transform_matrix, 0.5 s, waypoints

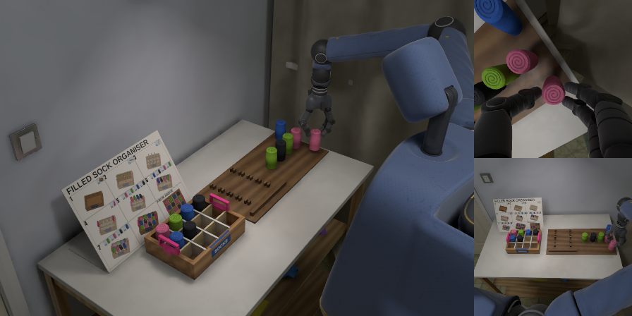R 788 -549 888, -1 0 -100, -45 -89 0, 38, tips 0 -32 177, 15 30 178, -15 28 179. Base. Camera -331 873 1960, 62 -55 -56, -66 -75 0
matrix: 0.893 -0.450 -0.006 0.788 -0.450 -0.893 0.000 -0.549 -0.005 0.003 -1.000 0.888; gripper: 0.038; thumb: 0.000 -0.032 0.177; index: 0.015 0.030 0.178; middle: -0.015 0.028 0.179
base: 0.000 0.000 0.000

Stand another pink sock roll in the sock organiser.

matrix: 0.890 -0.455 -0.005 0.777 -0.455 -0.890 -0.006 -0.470 -0.002 0.007 -1.000 0.970; gripper: 0.023; thumb: 0.000 -0.027 0.175; index: 0.015 0.027 0.178; middle: -0.015 0.025 0.177
base: 0.000 0.000 0.001
